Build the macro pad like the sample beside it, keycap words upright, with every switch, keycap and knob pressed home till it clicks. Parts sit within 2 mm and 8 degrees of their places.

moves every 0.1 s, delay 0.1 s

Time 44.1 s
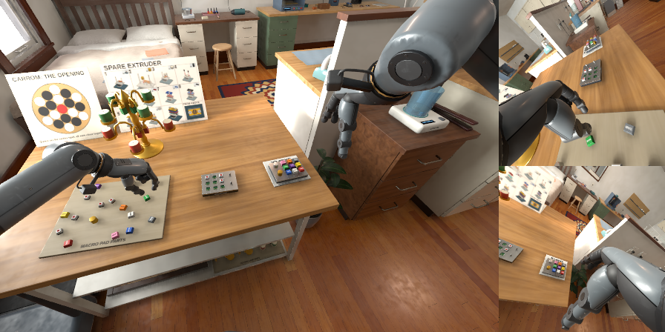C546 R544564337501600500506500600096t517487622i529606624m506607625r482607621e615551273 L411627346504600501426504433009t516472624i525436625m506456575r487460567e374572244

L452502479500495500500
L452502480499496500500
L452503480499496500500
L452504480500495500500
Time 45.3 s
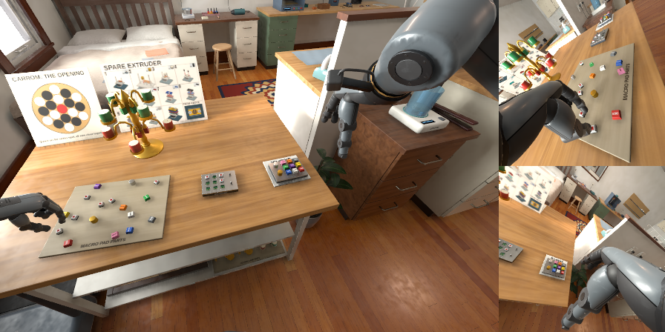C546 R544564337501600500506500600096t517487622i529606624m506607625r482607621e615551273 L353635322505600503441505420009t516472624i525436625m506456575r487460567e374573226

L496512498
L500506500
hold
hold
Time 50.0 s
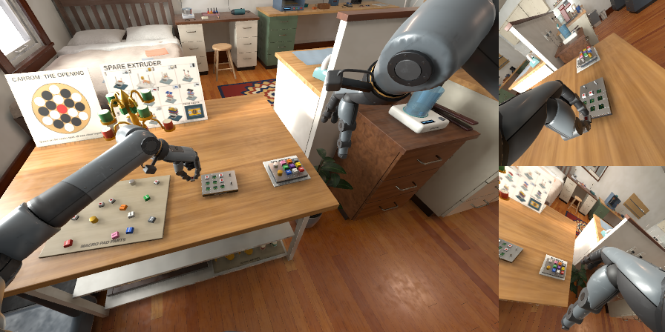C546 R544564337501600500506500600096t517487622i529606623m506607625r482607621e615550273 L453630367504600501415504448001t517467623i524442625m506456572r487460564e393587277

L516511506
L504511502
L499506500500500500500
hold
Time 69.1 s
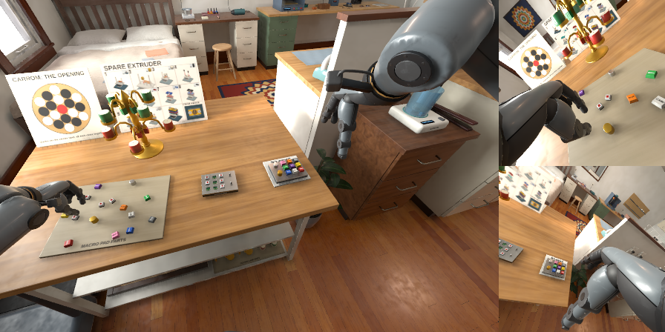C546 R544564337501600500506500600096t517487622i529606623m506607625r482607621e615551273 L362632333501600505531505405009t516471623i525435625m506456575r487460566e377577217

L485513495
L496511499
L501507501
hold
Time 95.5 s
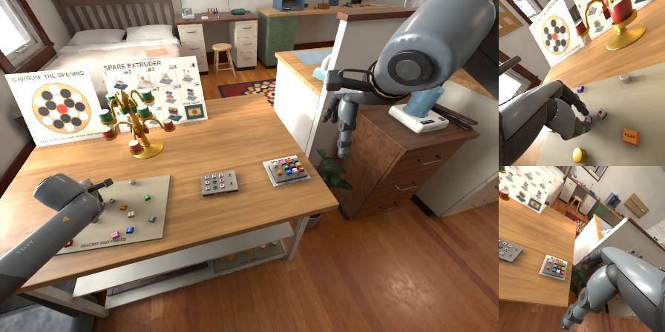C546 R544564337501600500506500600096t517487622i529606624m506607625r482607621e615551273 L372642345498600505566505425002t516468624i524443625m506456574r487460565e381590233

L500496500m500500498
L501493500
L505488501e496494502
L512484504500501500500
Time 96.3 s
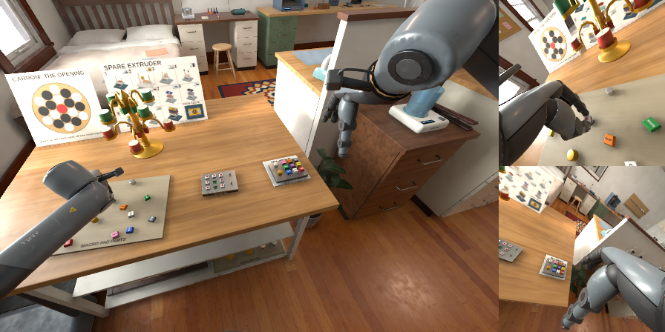C546 R544564337501600500506500600096t517487622i529606624m506607625r482607621e615550274 L388632349498600505564505423001t517467624i524443625m506456572r487460564e381590239

L549492513500503500500e507507524
L549494513500503500500
L548495512500503500500
L549496512500503499500
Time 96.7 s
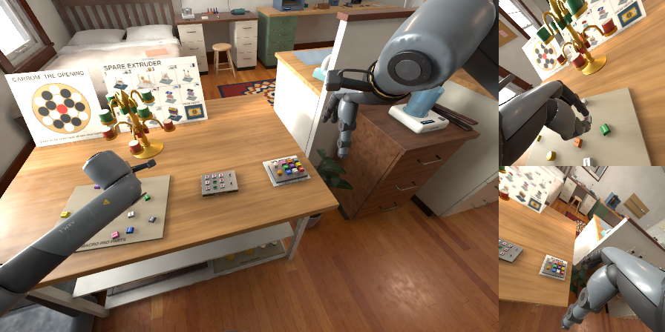C546 R544564337501600500506500600096t517487622i529606623m506607625r482607621e615551274 L409630355498600505560505420001t517467624i524444625m506456572r487460564e386594250

L549496513500503499500
L549498513500504500500
L549499512500504500500e520508529
L548499512500503499500e522507529
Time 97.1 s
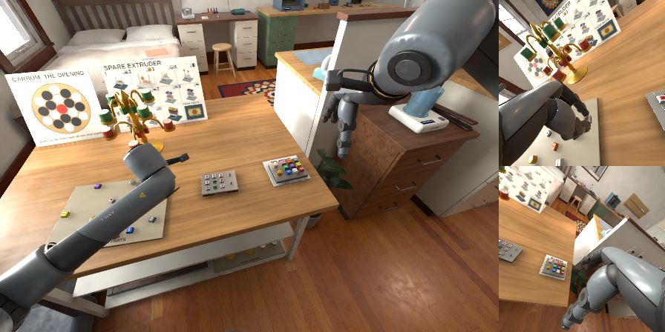C546 R544564337501600500506500600096t517487622i529606624m506607625r482607621e615551273 L430628360498600505556505417001t517467624i524443625m506456572r487460564e394599263

L548500512500503499500e525507528
L548502512500503500500e528506527
L549503512500503500500e529505526
L547504511500503500500
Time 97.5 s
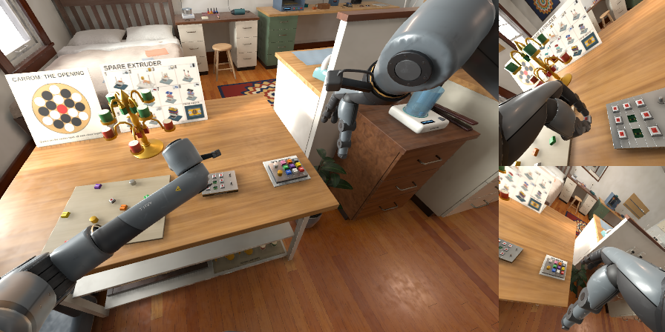C546 R544564337501600500506500600096t517487622i529606624m506607625r482607621e615551273 L452629366499600505553505415001t517467624i524444625m506456572r487460564e406602275

L539508509
L528511507501502500500
L515512503
L504511500
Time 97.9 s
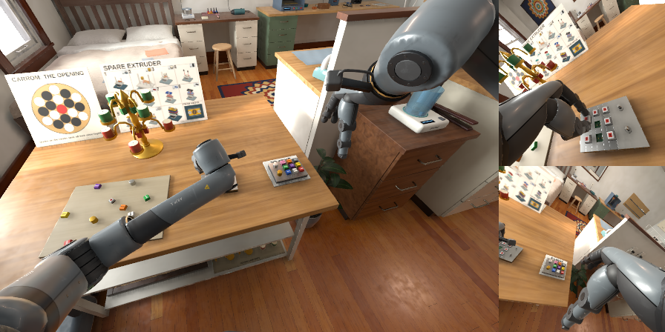C546 R544564337501600500506500600096t517487622i529606623m506607625r482607621e615551273 L465633369498600505550505414001t517467624i524444625m506456572r487460564e415603281

L500506500500500499500
L499502500
hold
hold
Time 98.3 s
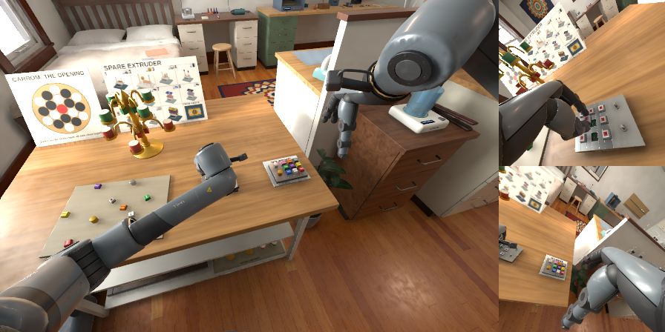C546 R544564337501600500506500600096t517487622i529606624m506607625r482607621e615551273 L465635369499600505550505414001t517467624i524444625m506456572r487460564e415604280

hold
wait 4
L502506499501499500500
L503511499502497501500
L502510500
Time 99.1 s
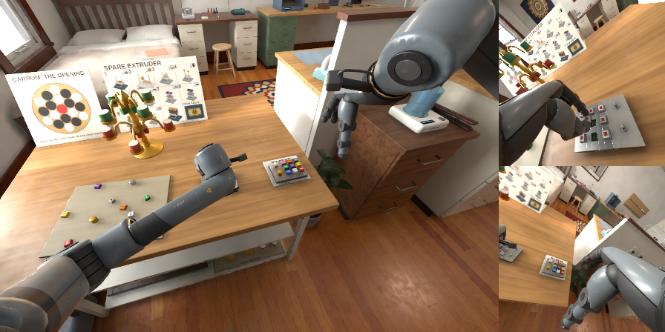C546 R544564337501600500506500600096t517487622i529606624m506607625r482607621e615551273 L465637369499600506551506414001t517467624i524444625m506456572r487460564e416605280

L499506501
L498504500
L498504500
hold
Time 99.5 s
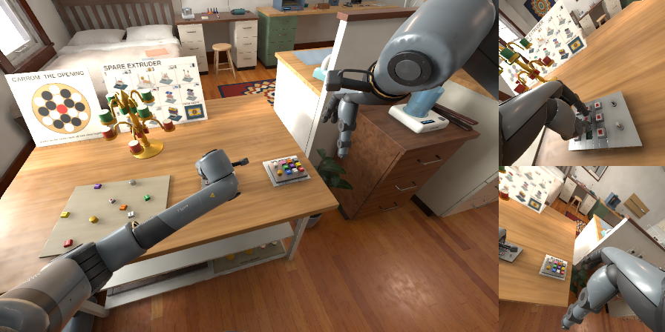C546 R544564337501600500506500600096t517487622i529606624m506607625r482607621e615551273 L465640369498600507552507415001t517467624i524444625m506456572r487460564e416605279

hold
hold
hold
hold
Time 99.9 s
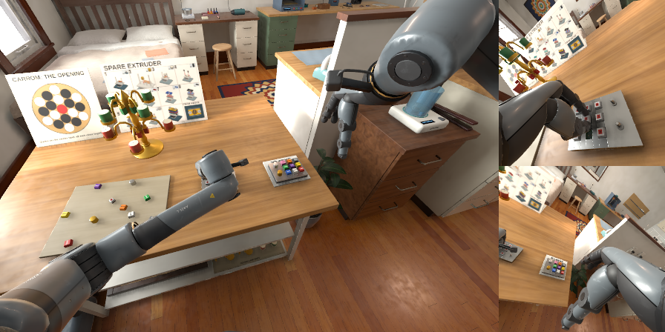C546 R544564337501600500506500600096t517487622i529606623m506607625r482607621e615551273 L465640369498600507552507415001t517467623i524444625m506456572r487460564e416605279

hold
hold
L500500500t500499500i500502500
Lt501500500i500501500
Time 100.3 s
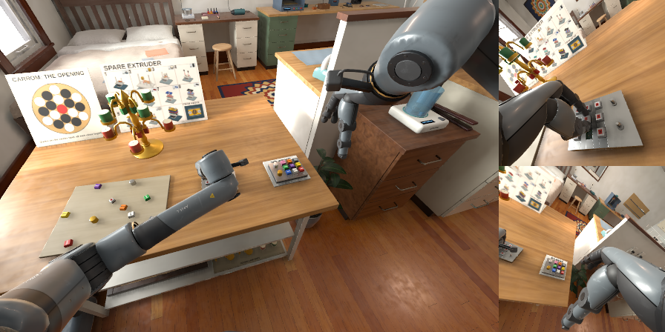C546 R544564337501600500506500600096t517487622i529606624m506607625r482607621e615551274 L465640369498600507552507415001t517467624i524443625m506456572r487460564e416605279

Lt500501500i500499500
Lt500502500i500498500
Lt500503500i500497500
L500499500t500503500i500497500
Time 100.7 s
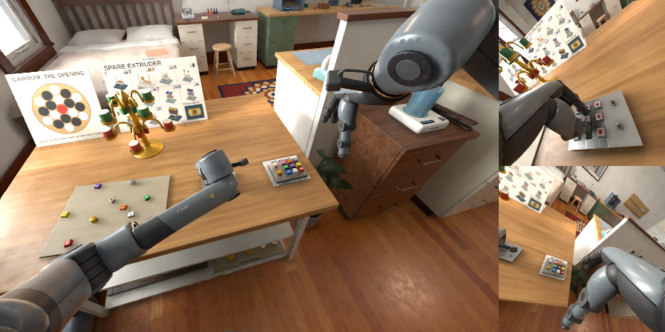C546 R544564337501600500506500600096t517487622i529606623m506607625r482607621e615551274 L465640369498600507552507415003t517469624i524442625m506456572r487460564e416605279

L500497500t500503500i500496500
L500494500t500501500
L501492498t500499500
L502491494499500499500t500498500i500498500m500500501r500500501
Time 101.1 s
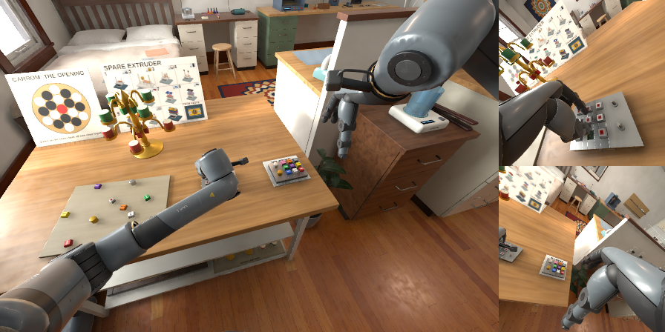C546 R544564337501600500506500600096t517487622i529606624m506607625r482607621e615551273 L465638369498600507552507415007t517471624i525438625m506456572r487460564e416605279

L502495490498500498500i500499500m500500502r500500502e496499498
L502498489498500498500m500500502
L501500493m500500502
L501500497i500501500r500500501
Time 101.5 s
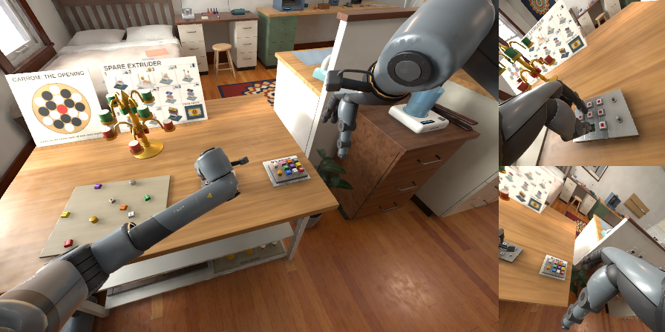C546 R544564337501600500506500600096t517487622i529606624m506607625r482607621e615551273 L466636365501600505552504415006t517469624i525437625m506456574r487460566e415605278

L500500499499500500500
L500500500
hold
hold
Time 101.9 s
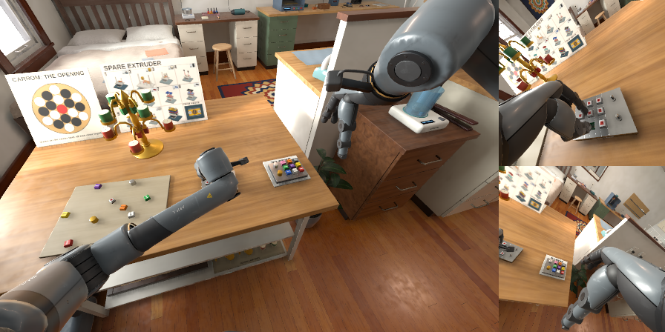C546 R544564337501600500506500600096t517487622i529606624m506607625r482607621e615551273 L466636365501600504552503415006t517469624i525438625m506456575r487460567e415605278

hold
L501505500500498500500
L501510500500497500500
L501511500
L500513499
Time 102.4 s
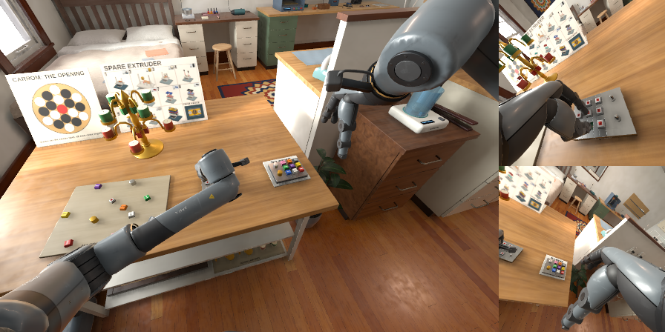C546 R544564337501600500506500600096t517487622i529606624m506607625r482607621e615551274 L466638365500600505555504416005t517469624i525440625m506456575r487460567e416606278

L501513499i500498500
L501513499498500500500i500497500
hold
hold
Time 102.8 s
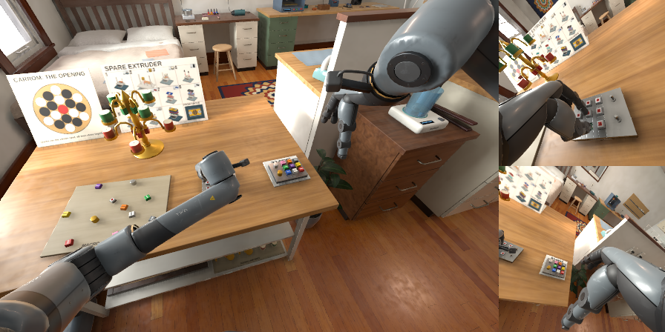C546 R544564337501600500506500600096t517487622i529606623m506607625r482607621e615551274 L466638366500600507555505417005t517469624i525440623m506456575r487460567e416606279

Li500496502
hold
Li500495502
Li500495502
L501511499t500502500i501492502
L501505499
L500499500i501491503
L500493501
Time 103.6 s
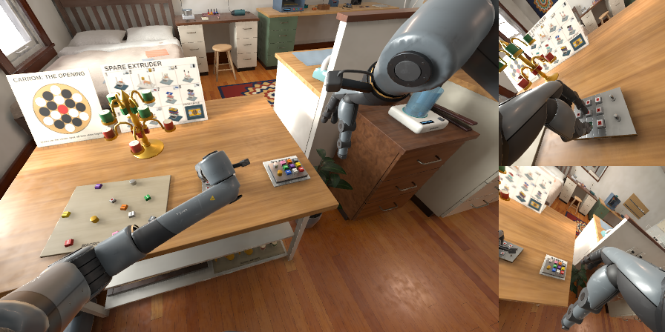C546 R544564337501600500506500600096t517487622i529606624m506607625r482607621e615551274 L466638365500600505555504417008t517471624i525437625m506456575r487460567e416606278

L499486500i500498500
L492482498500502500500i499504499
L481481496500505500500
L466485494500508500500i500503499e467490485
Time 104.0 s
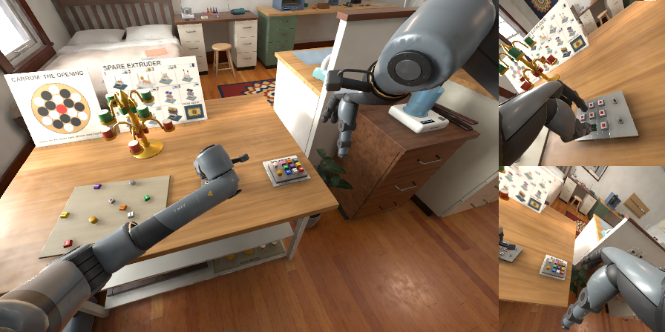C546 R544564337501600500506500600096t517487622i529606624m506607625r482607621e615551273 L464632364500600504553504415010t517471624i525434626m506456575r487460567e412605277

L454488493500511500500e457487476
L449492492500512500500e456485469
L449495491500512500500
L449498490500513500500
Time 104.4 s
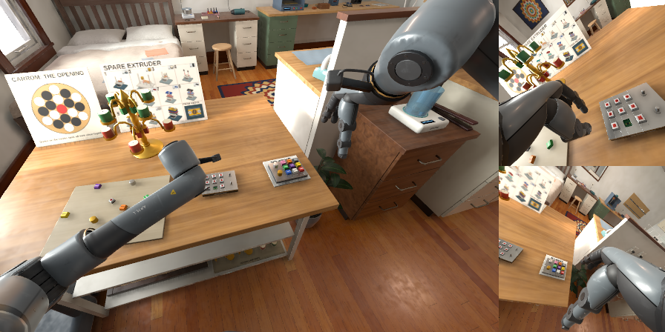C546 R544564337501600500506500600096t517487622i529606623m506607625r482607621e615551273 L444627361501600504538504408009t517471624i525436625m506456575r487460567e394598265

L449499490500513500500
L448500491500512500500
L448502491500512500500
L449503491500512500500e477471469
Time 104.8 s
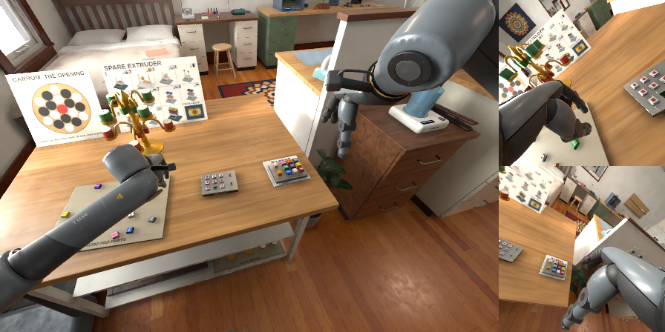C546 R544564337501600500506500600096t517487622i529606624m506607625r482607621e615551273 L422627357502600504520504402009t517471624i525436625m506456575r487460567e381588248

L449504491500512501500
L449505491500512501500
L450506491500513500500
L450508491500513500500
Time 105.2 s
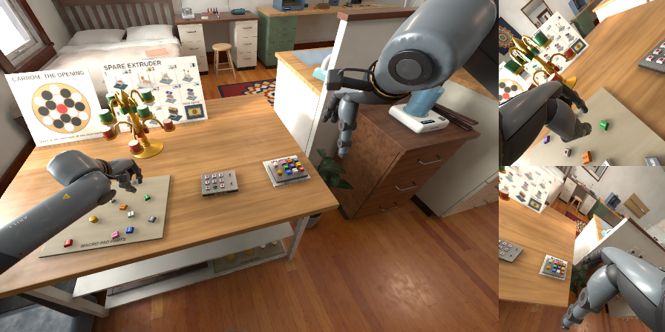C546 R544564337501600500506500600096t517487622i529606624m506607625r482607621e615550274 L399629353502600504501504400009t517471624i525436625m506456575r487460567e374575238

L452511491500512500500
L461514493500509500500
L473515495500507500500
L486514497
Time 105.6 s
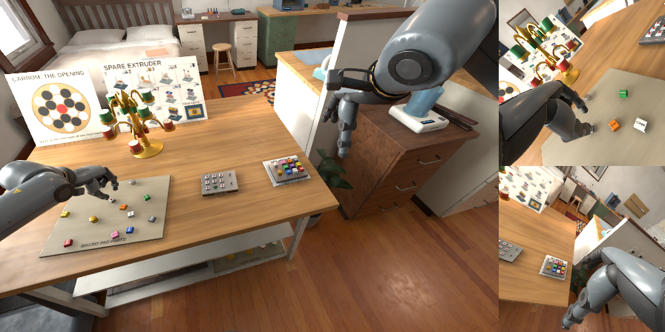C546 R544564337501600500506500600096t517487622i529606623m506607625r482607621e615550274 L381634349503600504485505401009t517471624i525436625m506456575r487460567e373569236

L496512498
L500507499
L501502500
hold
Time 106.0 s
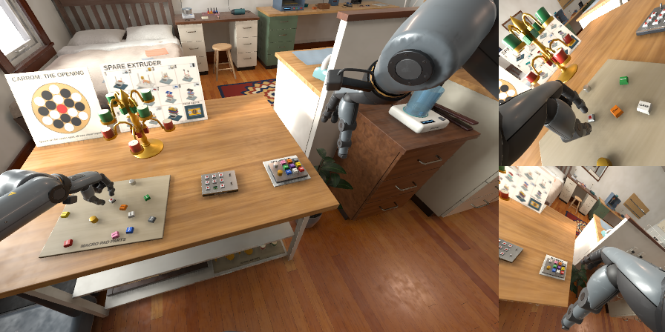C546 R544564337501600500506500600096t517487622i529606624m506607625r482607621e615550274 L378638349503600504483505402009t517471624i525436625m506456575r487460567e373570236

hold
hold
L502504503500501500500
L504508505501502500500
L503511503
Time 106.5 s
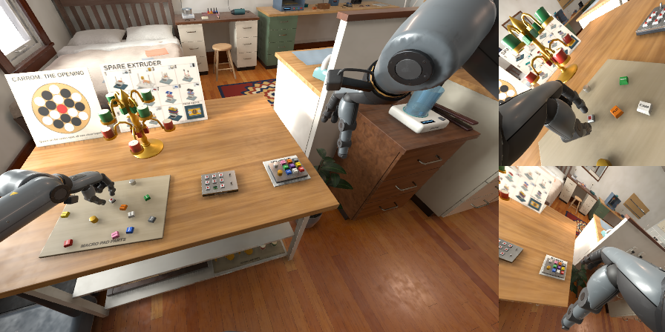C546 R544564337501600500506500600096t517487622i529606624m506607625r482607621e615550274 L379639350503600504482505402009t517471624i525436625m506456575r487460567e373572237

L501509501
L501506500
hold
hold
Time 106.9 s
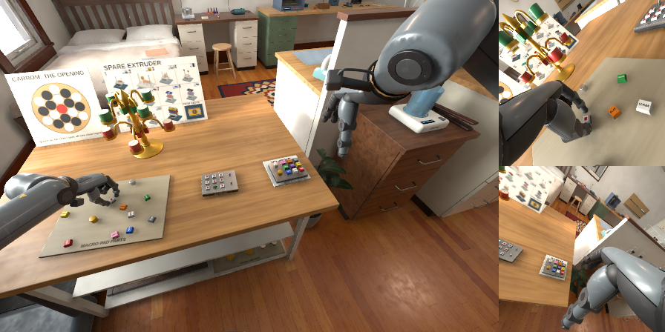C546 R544564337501600500506500600096t517487622i529606624m506607625r482607621e615550274 L379642351502600505481505402009t516472624i525436625m506456575r487460567e374573238

hold
L500500500t501498500i500503500
L500498499t501495500i500505500
L500498500i500505500
Lt500496500i500505500
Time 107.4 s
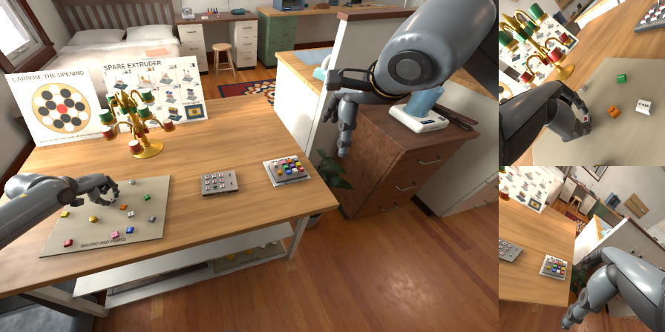C546 R544564337501600500506500600096t517487622i529606623m506607625r482607621e615550273 L380642350503600505481505402004t517468624i525439625m506456575r487460567e374573237

Lt500496500i500505500
Lt500498500
Li500503499m500500499r500500499
Lt500498499m500500498r500500498
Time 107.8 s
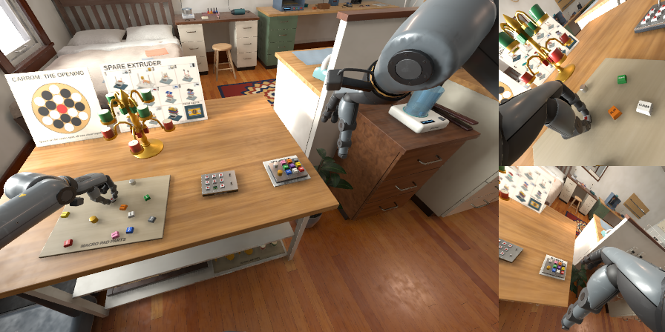C546 R544564337501600500506500600096t517487622i529606623m506607625r482607621e615550274 L379641350503600505481505402001t517467624i524442626m506456575r487460567e374573238

L500497499i500501499
L501493500m500500498r500500498
L506487501500499500500
L513484502500497500500
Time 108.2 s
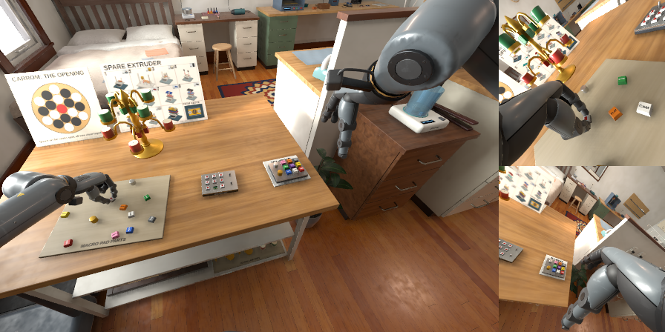C546 R544564337501600500506500600096t517487622i529606623m506607625r482607621e615550273 L380639350503600505481505402001t516466623i524442625m506456572r487460564e373572237

L526483504500493500500
L538484506500490500500
L547487507500489500500
L550490507500488500500
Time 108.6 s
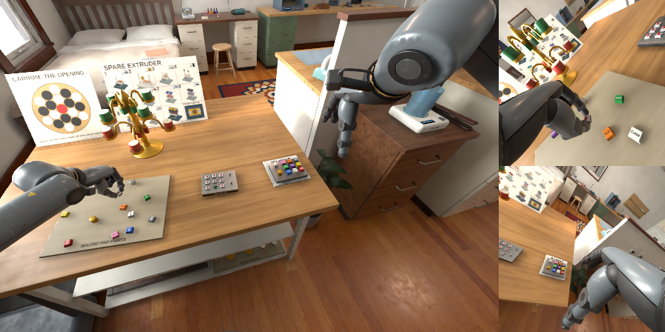C546 R544564337501600500506500600096t517487622i529606624m506607625r482607621e615550274 L393632352502600505492505400001t516466623i524442625m506456572r487460564e375576238

L551492508500488500500
L552493508500488500500
L552495507500488500500
L552496507500488500500
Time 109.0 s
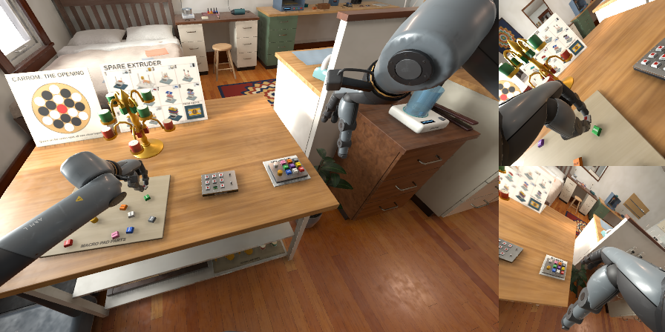C546 R544564337501600500506500600096t517487622i529606624m506607625r482607621e615550274 L416629355501600505511505401001t516466623i524442625m506456572r487460564e381588247

L552497507500488500500
L552499507500488500500
L552500507500488500500
L551501507500488500500
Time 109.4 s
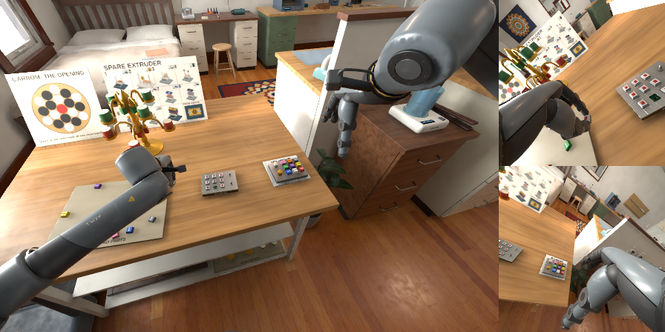C546 R544564337501600500506500600096t517487622i529606624m506607625r482607621e615550274 L438628359500600505529505405001t516466623i524442625m506456572r487460564e394599262

L552503507500488500500
L550505507500489500500e540511531
L541508505500491500500e534507524
L530511503500493500500t502499500i500503499e526506515
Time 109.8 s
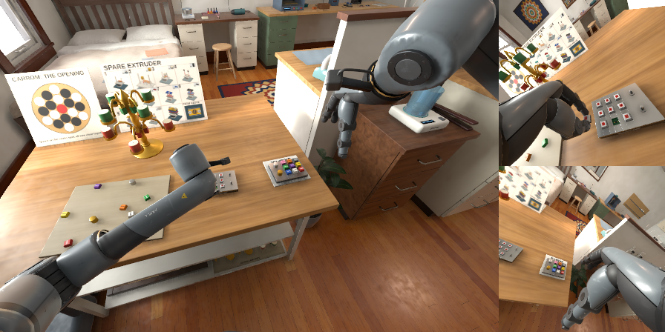C546 R544564337501600500506500600096t517487622i529606623m506607625r482607621e615551273 L460630362499600505546505411001t516466623i524442625m506456572r487460564e410605275

L516513501
L504511500500499500500
L499507500
hold
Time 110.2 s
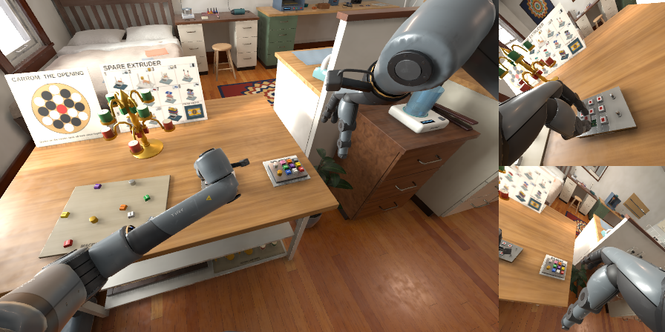C546 R544564337501600500506500600096t517487622i529606623m506607625r482607621e615550273 L466635363499600505550505414001t518467624i524442625m506456572r487460564e414606277

Lt500498499i500502499
hold
hold
hold
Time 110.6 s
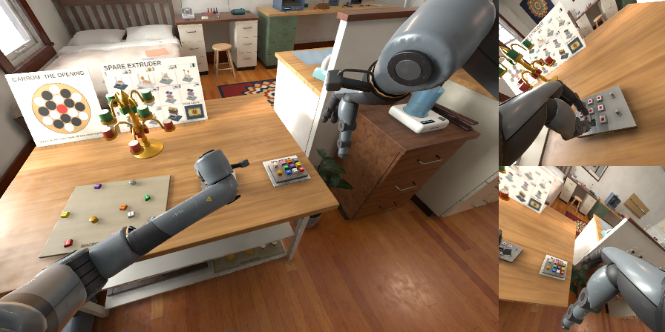C546 R544564337501600500506500600096t517487622i529606624m506607625r482607621e615551273 L466635363499600505550505414001t518467623i524442624m506456572r487460564e414606277

hold
hold
hold
L502506499498502500500
L503511499497504500500
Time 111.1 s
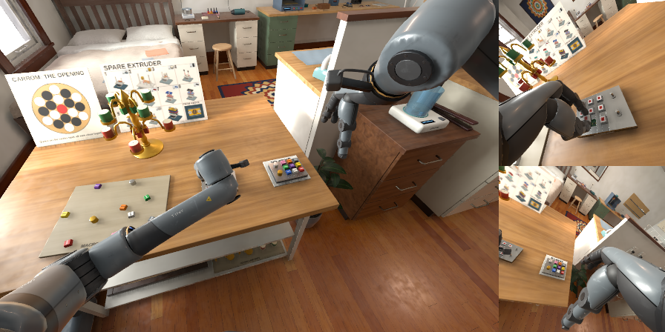C546 R544564337501600500506500600096t517487622i529606624m506607625r482607621e615551273 L466636362499600504549504413001t518467623i524442624m506456572r487460564e414606277

L501510500
L498506501499501500500
L498504501
L498503501
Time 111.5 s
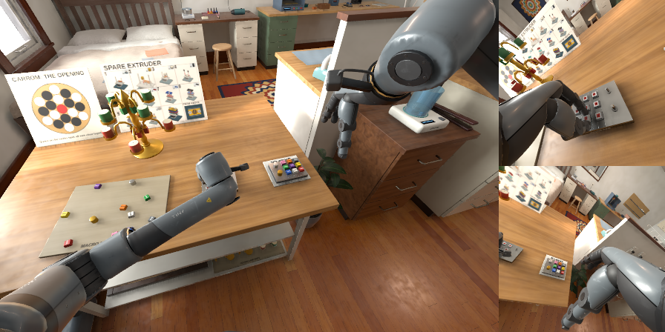C546 R544564337501600500506500600096t517487622i529606624m506607625r482607621e615551273 L466639363499600502547502412001t518467623i524442624m506456572r487460564e414606276

hold
L500500499
hold
hold
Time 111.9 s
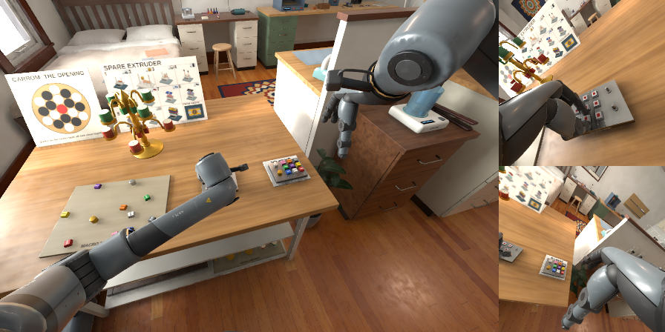C546 R544564337501600500506500600096t517487622i529606624m506607625r482607621e615551273 L466640363499600502547502412002t518467623i524443624m506456572r487460564e414606276

hold
Lt499497499i500501500
hold
hold
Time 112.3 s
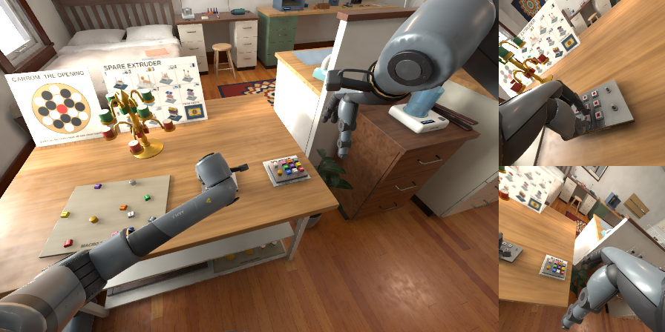C546 R544564337501600500506500600096t517487622i529606623m506607625r482607621e615551273 L466640363499600502547502412001t517466623i524442625m506456572r487460564e414606276

L500500500500499500500t500499500
Li500501500
Lt500501500i500499500
hold
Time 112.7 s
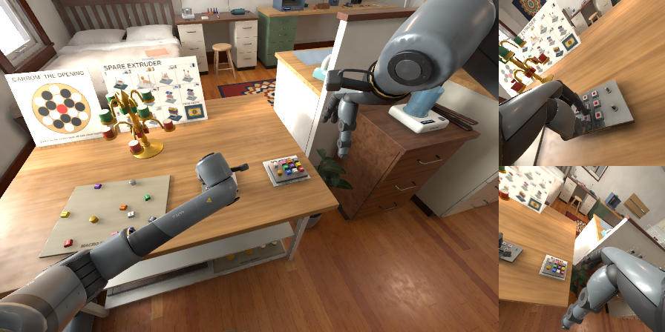C546 R544564337501600500506500600096t517487622i529606624m506607625r482607621e615551273 L466640363499600502548502412002t516467623i524442625m506456572r487460564e414607276

L500500500500501500500t500502500i500498500
L500499500i500498500
L500496500
L500493500t500499500i500498500
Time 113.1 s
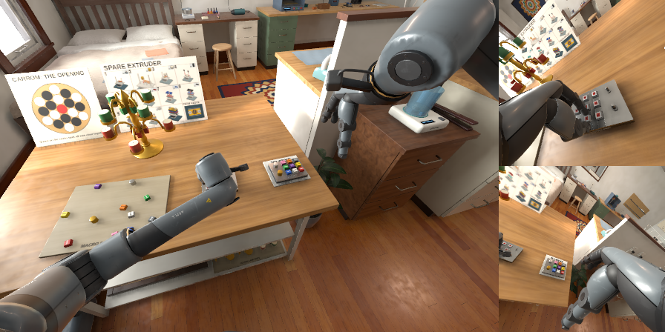C546 R544564337501600500506500600096t517487622i529606623m506607625r482607621e615551273 L466639363499600502547502412004t516469623i525440625m506456572r487460564e414606276

L500492497t501500500i500498500m500500501r500500501
L501492494501500499500m500500502r500500502
L502495490502500499500m500500502r500500502
L502498489502500499500m500500502r500500502
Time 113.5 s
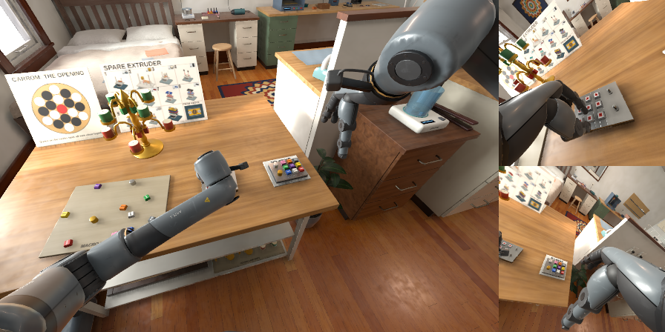C546 R544564337501600500506500600096t517487622i529606623m506607625r482607621e615551273 L467636360500600503547503412005t517469623i525438625m506456573r487460565e413607275

L502500493
L501500497
hold
hold
hold
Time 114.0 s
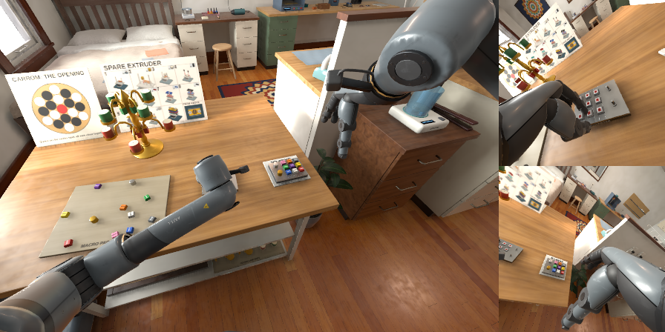C546 R544564337501600500506500600096t517487622i529606623m506607625r482607621e615551273 L467636358501600504547503412005t517469623i525438625m506456575r487460567e413607273

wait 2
L500505500500498500500
L500510501501496500500
L500512500
L500512499
